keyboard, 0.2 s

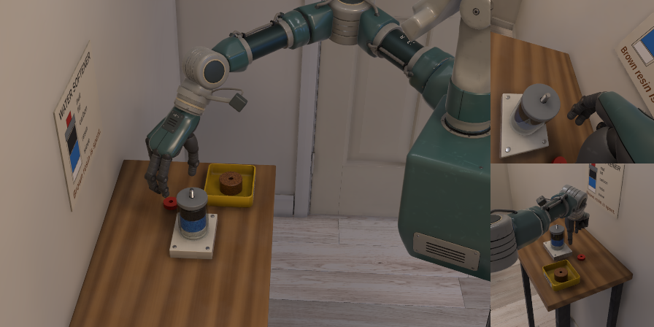R -132 886 1138, 1 100 0, -67 0 -74, 63, tips 15 8 124, 24 86 125, 6 86 126, -10 40 66, -21 39 60. Base. Camera 985, 0 60 80, 100 0 0

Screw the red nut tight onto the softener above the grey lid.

> a10 f31 w19
